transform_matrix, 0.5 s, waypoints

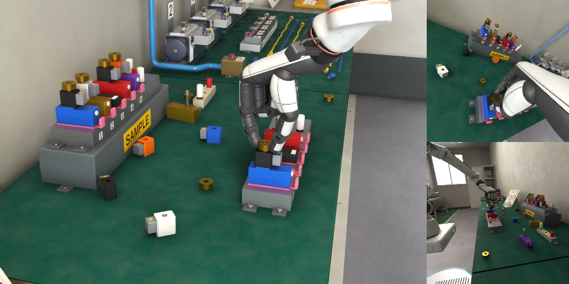R 501 275 116, 3 0 -100, 85 -53 2, 7, tips 15 47 176, 23 85 177, 9 64 89, -14 61 79, -31 60 72. Base. Camera 350 1157 517, 24 -88 -41, -96 -27 2
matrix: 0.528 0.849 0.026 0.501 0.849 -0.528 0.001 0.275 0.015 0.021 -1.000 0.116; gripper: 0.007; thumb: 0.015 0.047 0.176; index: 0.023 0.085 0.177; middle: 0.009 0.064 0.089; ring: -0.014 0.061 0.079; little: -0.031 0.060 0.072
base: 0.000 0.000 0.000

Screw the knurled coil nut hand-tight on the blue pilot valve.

matrix: 0.506 0.862 0.037 0.501 0.862 -0.506 -0.002 0.275 0.017 0.032 -0.999 0.116; gripper: 0.000; thumb: 0.015 0.046 0.176; index: 0.023 0.086 0.177; middle: 0.009 0.063 0.089; ring: -0.014 0.062 0.079; little: -0.030 0.059 0.073
base: 0.001 0.000 0.000
